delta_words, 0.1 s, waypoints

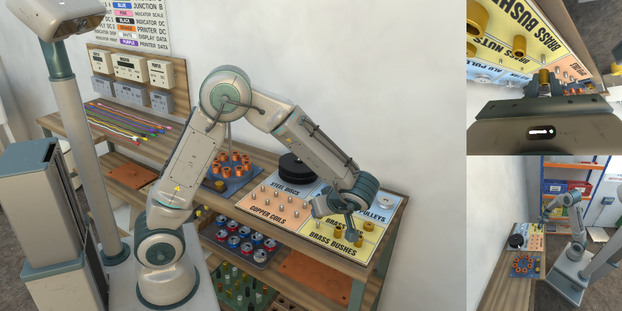R 218 597 723, -17 76 62, -97 0 -26, 21. Base. Camera 668, -2 49 87, 100 4 0

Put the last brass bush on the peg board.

R left 1 down 3 near 1 tipaway 0 close 12 B500500500
